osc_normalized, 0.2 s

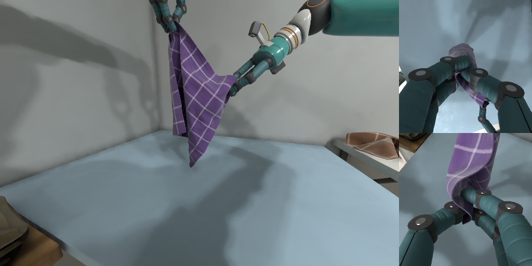R 556 -130 210, 9 74 -67, 99 0 13, 0, tips 0 -1 144, 12 2 146, -12 1 146. L 583 28 358, 27 6 -96, 72 -67 16, 0, tips 0 2 145, 12 -2 146, -12 -2 147. Base. Head -5 15. Camera 195 -8 186, 96 -9 -26, -9 -100 0

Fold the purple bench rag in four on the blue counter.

[0.028, -0.085, 0.072, -0.191, -0.036, -0.038, 1.00, 0.000, 0.000, 0.000, 0.000, 0.000, 0.000, 0.000, 0.000, 0.000, -0.010, 0.017, -0.064, -0.059, 0.006, 0.161, 1.00, 0.000, 0.000, 0.000, 0.000, 0.000, 0.000, 0.000, 0.000, 0.000, 0.000, 0.000, 0.000, 0.000, 0.000]
